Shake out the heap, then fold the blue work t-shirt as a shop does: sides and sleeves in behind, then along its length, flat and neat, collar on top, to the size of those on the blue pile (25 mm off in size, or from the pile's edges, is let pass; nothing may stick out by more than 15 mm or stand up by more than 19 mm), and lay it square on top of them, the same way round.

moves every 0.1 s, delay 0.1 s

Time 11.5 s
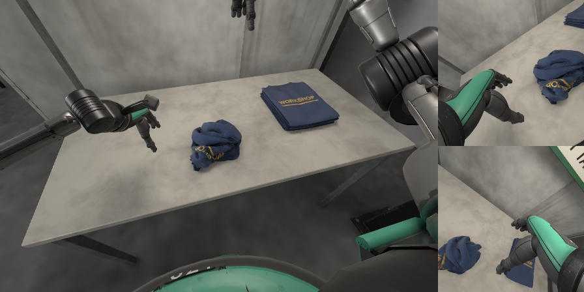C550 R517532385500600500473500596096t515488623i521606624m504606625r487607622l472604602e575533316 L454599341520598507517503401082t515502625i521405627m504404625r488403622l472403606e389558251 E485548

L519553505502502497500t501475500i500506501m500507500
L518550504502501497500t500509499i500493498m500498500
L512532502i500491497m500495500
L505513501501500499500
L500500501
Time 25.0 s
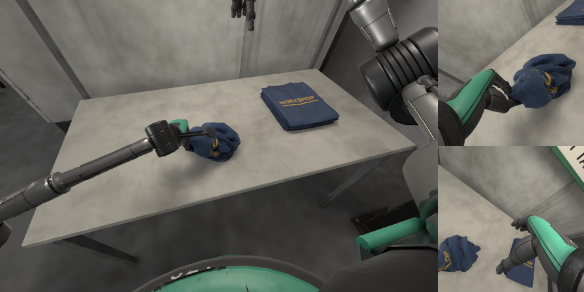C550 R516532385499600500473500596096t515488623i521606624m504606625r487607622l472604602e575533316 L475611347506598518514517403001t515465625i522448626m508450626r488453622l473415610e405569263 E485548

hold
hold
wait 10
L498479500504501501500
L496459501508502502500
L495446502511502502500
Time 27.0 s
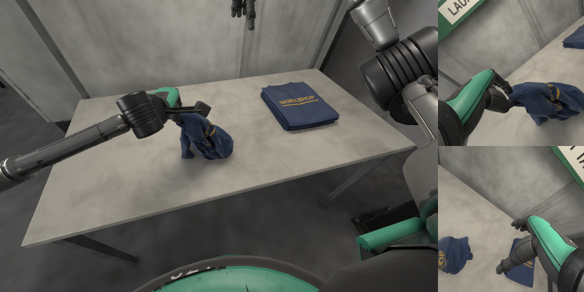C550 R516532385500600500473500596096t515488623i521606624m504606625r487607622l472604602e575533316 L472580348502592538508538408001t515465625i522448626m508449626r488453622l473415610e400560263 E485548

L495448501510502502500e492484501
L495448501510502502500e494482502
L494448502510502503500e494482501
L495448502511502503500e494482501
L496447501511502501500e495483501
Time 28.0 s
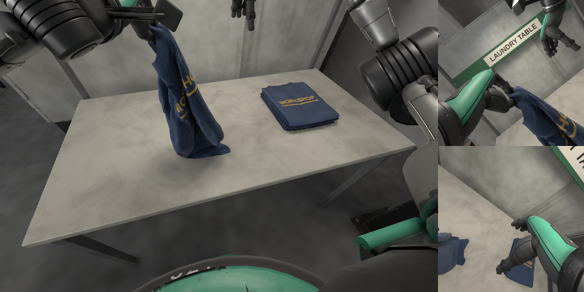C550 R516532385500600500473500596096t515488623i521606624m504606625r487607622l472604602e575533316 L467526351502573569500569427001t515465625i522448626m509449626r488453622l473414610e395543265 E485548

L496445501512502500500e500483502
L495445501511502500500e500484502
L495444501511501499500e503483504
L496445501511501499500e503484504
L496445501512502499500e503484503
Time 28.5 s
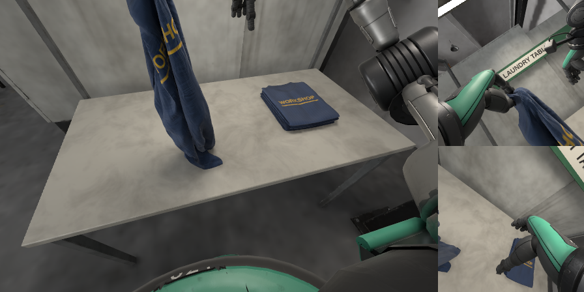C550 R517532385500600500473500596096t515488623i521606624m504606625r487607622l472604602e575533316 L465498352503558581499581442001t515465625i522448626m509449626r488453622l473414610e395534266 E485548

L496444501512502499500e503485503
L496445501512502499500e506482504
L496445501511501499500
L496445501511501500500
L496448501511501500500
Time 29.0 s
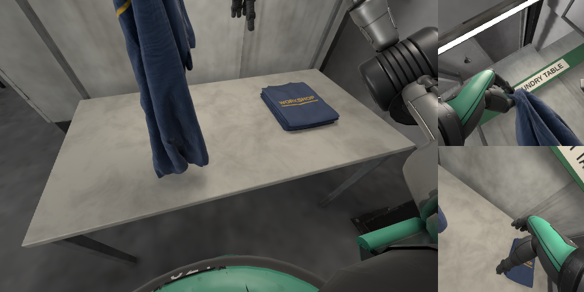C550 R516532385500600500473500596096t515488623i521606624m504606625r487607622l472604602e575533316 L463470353506542590498591458001t515465625i522448626m509449626r488453622l473414610e397526268 E485548

L498466501508501500500
L499486500t505461480
hold
hold
hold
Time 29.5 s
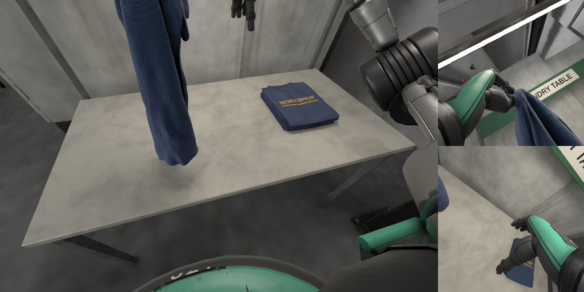C550 R516532385500600500473500596096t515488623i521606624m504606625r487607622l472604602e575533316 L462459353507534594497594466001t515465625i522448626m509448626r488453622l473414610e400522270 E485548

hold
hold
hold
E505490
E517464
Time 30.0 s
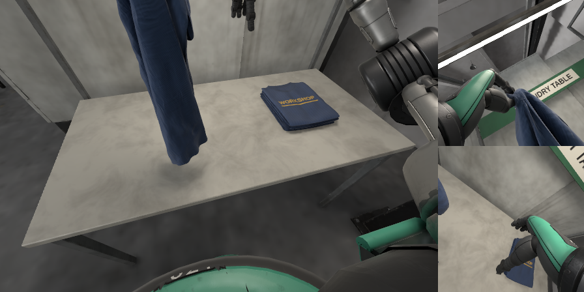C550 R517532385500600500473500596096t515488623i521606624m504606625r487607622l472604602e575533316 L462459353507534594497594466001t515465625i522448626m509449626r488453622l472413610e400522270 E485548

E533431
E546403
E551393
E545406
E531437
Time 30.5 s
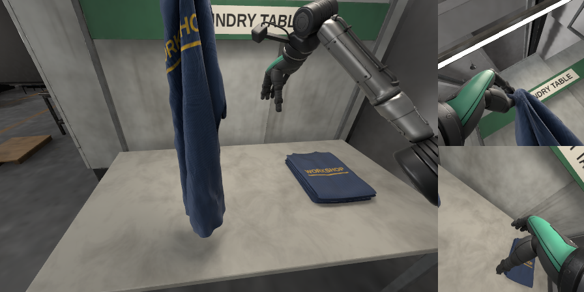C529 R544540377499600500491500600096t515488623i521606624m504606625r487607622l472604602e589541298 L485467355524534591491594467001t515465625i522448626m509449626r488453622l472413610e408530284 E495526

hold
hold
hold
hold
hold
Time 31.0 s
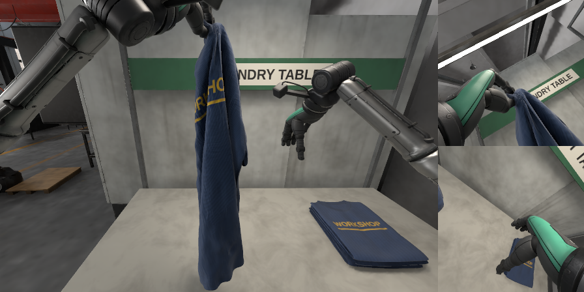C519 R556544372499600500499500600096t515488623i521606624m504606625r487607622l472604602e595545290 L495471355531534589489594468001t515465625i522448626m509449626r488453622l472413610e413534291 E500517

hold
hold
hold
hold
hold
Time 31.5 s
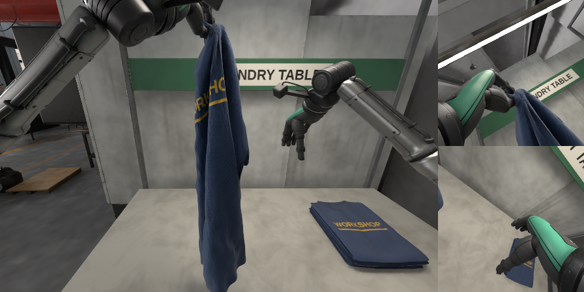C519 R556544372499600500499500600096t515488623i521606624m504606625r487607622l472604602e595545290 L495471355531534589489594468001t515465625i522448626m509449626r488453622l472413610e413534291 E500517

hold
hold
hold
hold
hold
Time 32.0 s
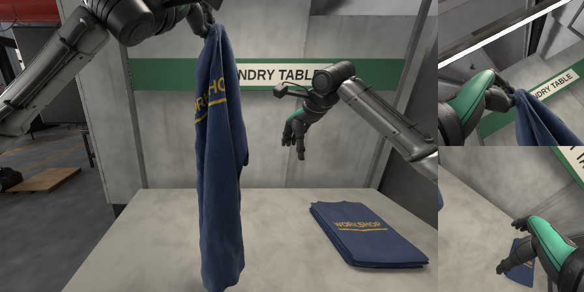C519 R556544372499600500499500600096t515488623i521606624m504606625r487607622l472604602e595545290 L495471355531534589489594468001t515465625i522448626m509449626r488453622l472413610e413534291 E500517

hold
hold
hold
hold
hold
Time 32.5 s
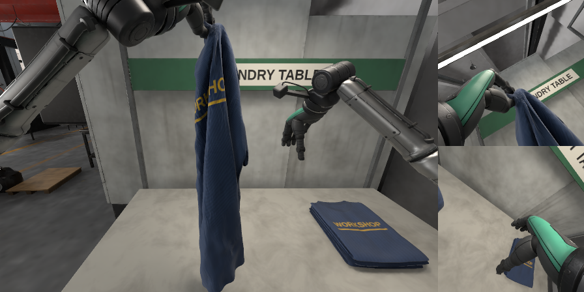C519 R556544372499600500499500600096t515488623i521606624m504606625r487607622l472604602e595545290 L495471355531534589489594468001t515465625i522448626m509449626r488453622l472413610e413534291 E500517

hold
hold
hold
hold
hold
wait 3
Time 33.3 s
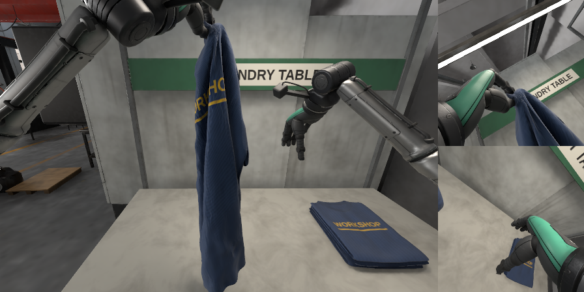C519 R556544372499600500499500600096t515488623i521606624m504606625r487607622l472604602e595545290 L495471355531534589489594468001t515465625i522448626m509449626r488453622l472413610e413534291 E500517

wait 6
L500503519501500499500e501502501
L500506538
L500509551502500499500
L500509551
L500509550503500499500
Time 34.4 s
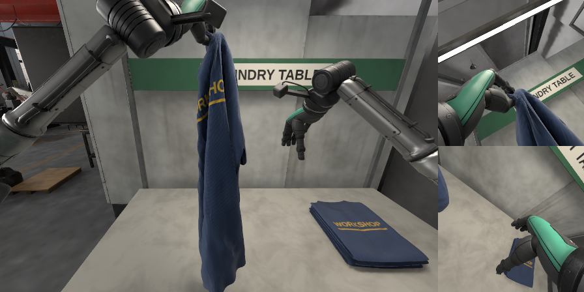C519 R556544372500600500499500600096t515488623i521606624m504606625r487607622l472604602e595545290 L496473367531533589489594469001t515465625i522448626m509449626r488453622l472413610e416535292 E500517

L500508548
L500508548503500498500e521501508
L500508548
L500508549503500499500
L500508549503500499500
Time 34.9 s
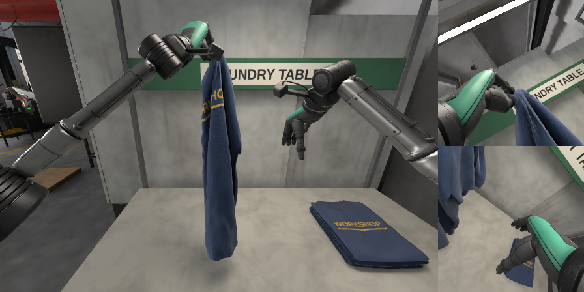C519 R556544372500600500499500600096t515488623i521606624m504606625r487607622l472604602e595545290 L495477393532529590491596472001t515465625i522448626m509448626r488453622l472413610e426536296 E500517

L500508548
L500508545502500499500
L501518527501500499500
L501532507499500500500
L500541495498500500500
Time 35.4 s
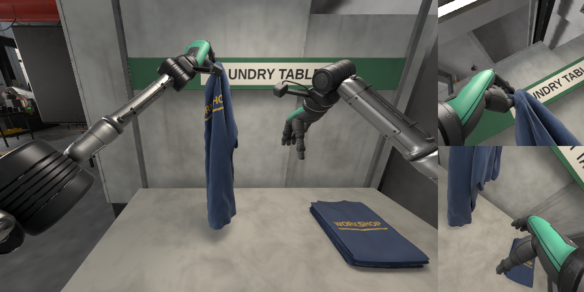C519 R556544372499600500499500600096t515488623i521606624m504606625r487607622l472604602e595545290 L496483414533527591491596475001t515465625i522448626m509448626r488453622l472413610e442532298 E500517

L498541492497500501500
L500542492497500501500e485533498
L501542492497500501500
L503543493497500501500
L503543492497500501500
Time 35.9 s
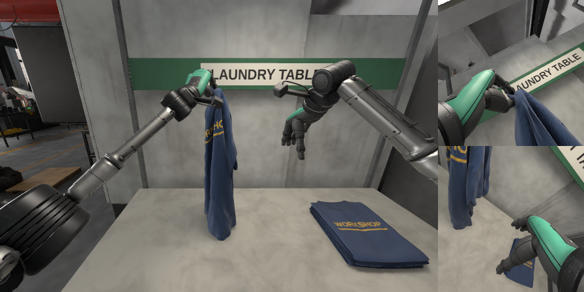C519 R556544372499600500499500600096t515488623i521606624m504606625r487607622l472604602e595545290 L496504412532531590490595470001t515465625i522448626m509449626r488453622l472413610e435551298 E500517

L501543486496500501500
L500545478495500502500
L501545473494500502500e478529486
L501544473494501502500
L501530482
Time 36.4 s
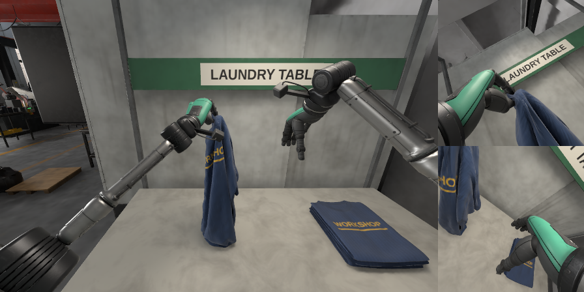C519 R556544372499600500499500600096t515488623i521606624m504606625r487607622l472604602e595545290 L496527404531538587488592464001t515465625i522448626m509449626r488453622l472413610e429567293 E500517

L501514492498500501500
hold
hold
hold
hold
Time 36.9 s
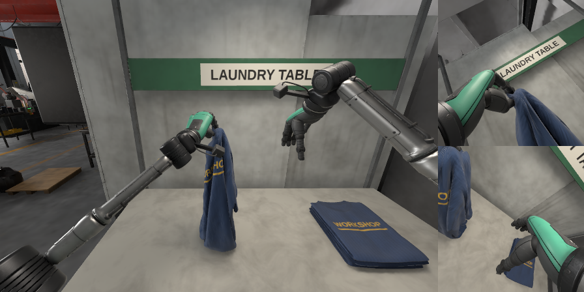C519 R556544372499600500499500600096t515488623i521606624m504606625r487607622l472604602e595545290 L497535399530542586487591460001t515465625i522448626m509449626r488453622l472413610e425572291 E500517

hold
L500517489497500501500
L501535479495501502500
L502547472494501502500
L501545472494500502500
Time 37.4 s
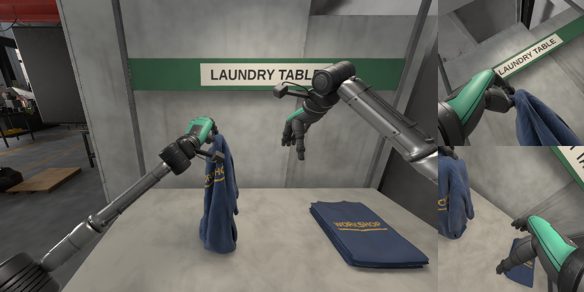C519 R556544372499600500499500600096t515488623i521606624m504606625r487607622l472604602e595545290 L497542395530545584485589457001t515465625i522448626m509449626r488453622l472413610e423575288 E500517

L502546472494500502500e487523480
L501546472494500502500e487520480
L502547472494500502500e489520479
L501546473494500502500
L502546473494501502500
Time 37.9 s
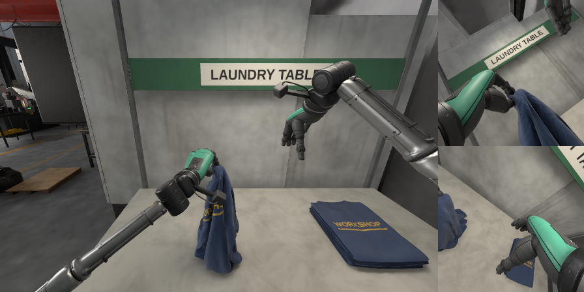C519 R556544372499600500499500600096t515488623i521606624m504606625r487607622l472604602e595545290 L497565381528554579483584449001t515465625i522449626m509449626r488453622l472413610e417587278 E500517

L501546473494501503500t504467485i497521491m496510495l500498499
L502546472494500503500t503472488i498518492m496509495
L501546473494500502500t502479493i498514495m497507497l500497499e493515478
L502546473493500502500e494513478
L501546473493500502500e495512478
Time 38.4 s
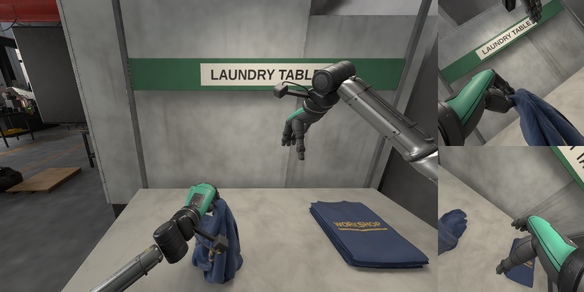C519 R556544372499600500499500600096t515488623i521606624m504606625r487607622l472604602e595545290 L498589368526563573479578441002t514466625i520449626m504449626r488453622l473414610e414597266 E500517

L501546472494500502500t503478492e497513477
L501546472494500502500e497512477
L501542473494500502500
L501538473495500502500
L501537473495500502500
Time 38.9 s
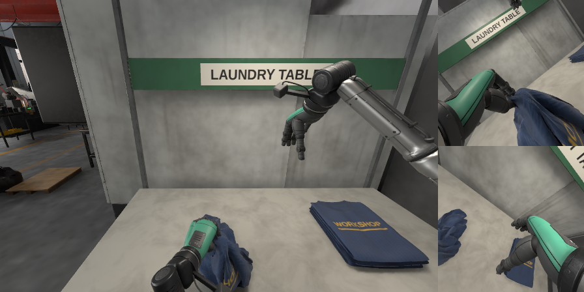C519 R556544372499600500499500600096t515488623i521606624m504606625r487607622l472604602e595545290 L499612354524571566477570433002t514467625i521450625m504450626r488453622l472412610e412603255 E500517

L501537473495500502500
L501536473495500502500e498506481
L501537472495500502500
L501537473495500502500
L501537473495500502500
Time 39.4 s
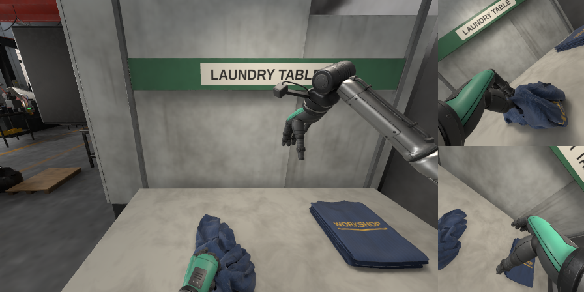C519 R556544372499600500499500600096t515488623i521606624m504606625r487607622l472604602e595545290 L499631340522577560475564427002t514467625i521450625m504450626r488453622l472412610e412607244 E500517

L501536473495500502500
L501534474496500502500e501503484
L501522483497501501500e500501491
L500509493
Lt503475491i498513494
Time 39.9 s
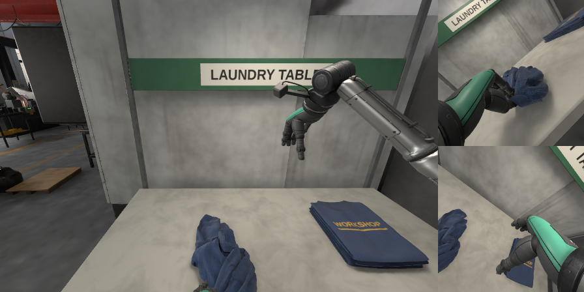C519 R556544372499600500499500600096t515488623i521606624m504606625r487607622l472604602e595545290 L500648328519582554473558423002t514467625i521450625m504450626r488453622l472412610e413609235 E500517

Lt503477492i498512495
hold
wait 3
E500502
E500519
E500549
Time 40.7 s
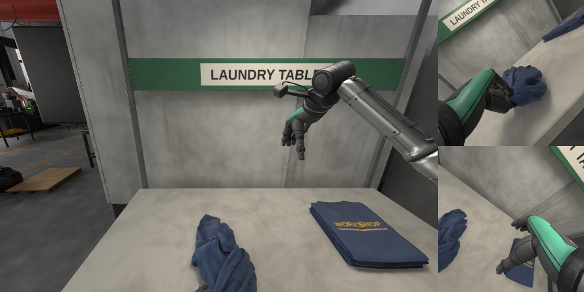C519 R556544372499600500499500600096t515488623i521606624m504606625r487607622l472604602e595545290 L499648328520582554472557423002t513467625i518450625m504450626r488453622l472412610e413609235 E500517

E500582
E500603
E500604
E500583
hold
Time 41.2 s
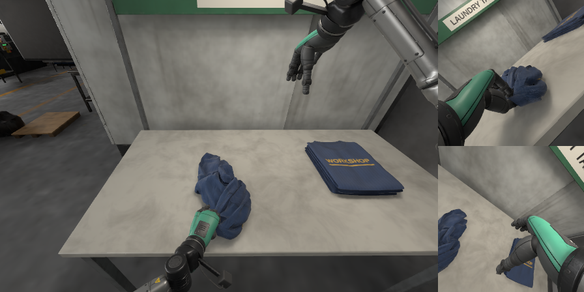C540 R556536374499600500499500600096t515488623i521606624m504606625r487607622l472604602e595537292 L500640330520582554472557423002t513467625i518450625m504450626r488453622l472412610e413600237 E500538

hold
hold
hold
hold
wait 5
R494521494501500500500t500501500i500499500m500499500r500499500l500499500
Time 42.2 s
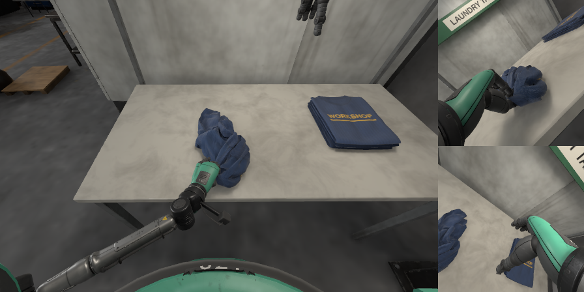C550 R556532376499600500499500600096t515488623i521606624m504606625r487607622l472604602e595533294 L500636332520582554472557423002t513467625i518450625m504450626r488453622l472412610e413597239 E500548

R488542487t500506501i500494501m500493500r500493500l500495503
R485556483501500500500t500512501i500489501m500488500r500488500l500492504
R485554483502500500500t500515501i500486501m500488500r500488500
R485554484502500500500t500513500i500488500m500488500r500488500l501493503
R485554483t500511500i500489500m500488500r500488500l501493503
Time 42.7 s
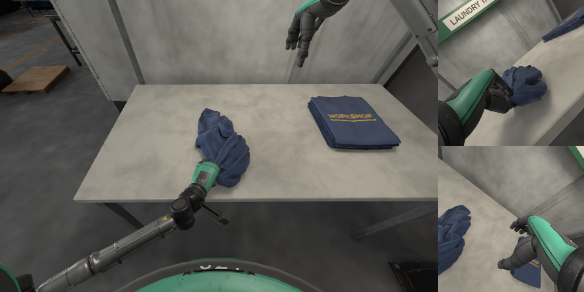C550 R551551371500600502499498600080t515500624i521594626m504595625r488595622l472597606e600545289 L500636332520582554472557423002t513467625i518450625m504450626r488453622l472412610e413597239 E500548

R484554483501500500500t500506500i500498500m500498500r500493500l500492503e510522484
R485554484502500500500t501518499i500491500m500495500r500496500l500492502
R485554484t500501500i500499500m500499500
R485554483501500500500t500511499i500493499m500494499
R485554483502500500500t499493500i500501500m500498500
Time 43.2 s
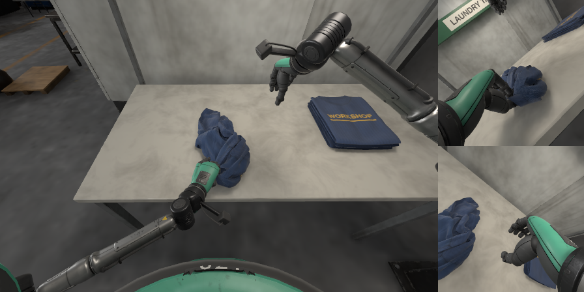C550 R543578363500600505499495600051t516517624i521581626m504585625r488584622l473585610e605557281 L500636332520582554472557423002t513467625i518450625m504450626r488453622l472412610e413597239 E500548

R485554484
R485554484502500500500i500503500
R485550485e498517490
R490533490
R496513496
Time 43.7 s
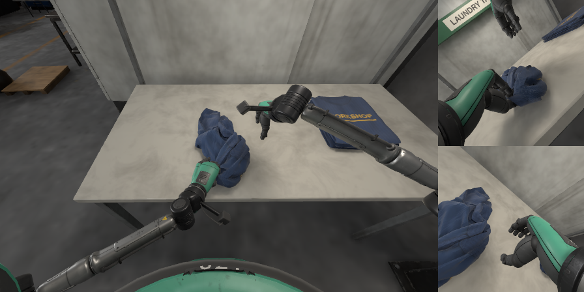C550 R536605355500600508500492600057t514511624i521583625m504583625r488584622l473585610e605567275 L500636332520582554472557423002t513467625i518450625m504450626r488453622l472412610e413597239 E500548

hold
hold
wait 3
R501499501
hold
hold
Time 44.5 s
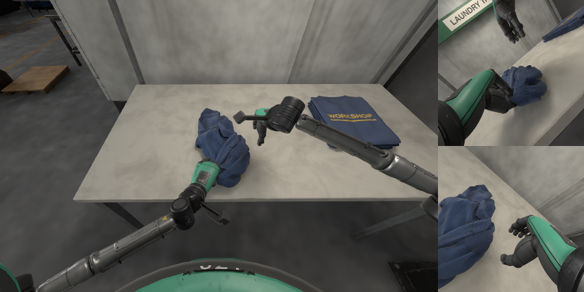C550 R535608354500600508500492600057t514511624i521583625m504583625r488584622l473585610e605568274 L500636332520582554472557423002t513467625i518450625m504450626r488453622l472412610e413597239 E500548

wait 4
Lt503482494i502508497m500501498r499496500
Lt502498498i502491501m500488500r498486502l501506501
Lt502513499i502478501m500478500r498475501l500508501
Lt501517499i500476500m501475500r500475500l500506500
Lt501517500i500482499r501487499l500501499
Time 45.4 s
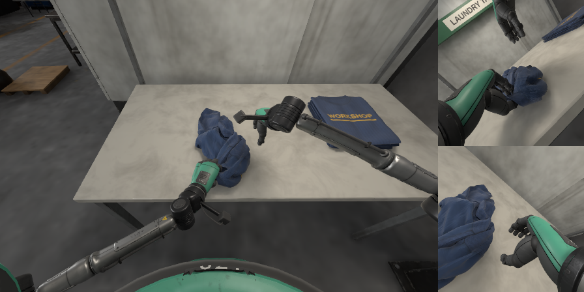C550 R535608354500600508500492600057t514511624i521583625m504583625r488584622l473585610e605568274 L500636332520582554472557423022t515473624i521437626m504434626r486435623l472421612e413597239 E500548

Lt500508500i500490499r501496499l500498498
Lt500502500i500496499m500498500r501496499
hold
Ll499497499
Ll500500499
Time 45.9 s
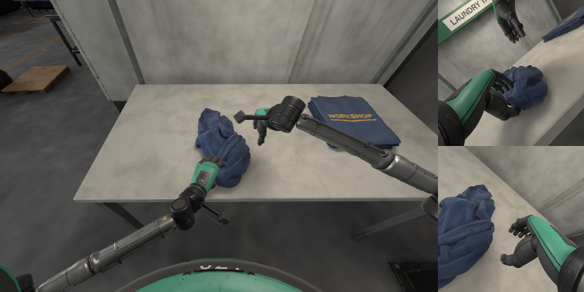C550 R535608354500600508500492600057t514511624i521583625m504583625r488584622l473585610e605568274 L500636332520582554472557423046t515484624i521423625m504422625r488423621l472420610e413597239 E500548

Ll500500499
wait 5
R505499496501497500500 L496488495498502501500
R509499492501494500500 L491477489496504502500
R513500490500493500500 L488470486495505503500
R512500490500493500500 L490473486494506503500
